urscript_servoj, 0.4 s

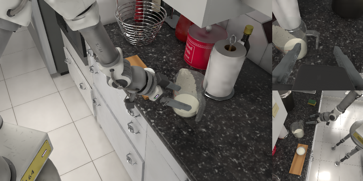R joints -51 33 3 125 34 -35 -14, 409 413 1079, 68 43 -60, 51 -86 -4, 73. Torso joints 429. Camera 415 -150 1649, -19 68 -71, 96 27 1
servoj([-0.8982, 0.5760, 0.0522, 2.1866, 0.5860, -0.6026, -0.2450])
rq_move(21)
set_torso([0.429])

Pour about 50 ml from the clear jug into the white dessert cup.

servoj([-0.9107, 0.5545, 0.0444, 2.1956, 0.6088, -0.5902, -0.2636])
rq_move(2)
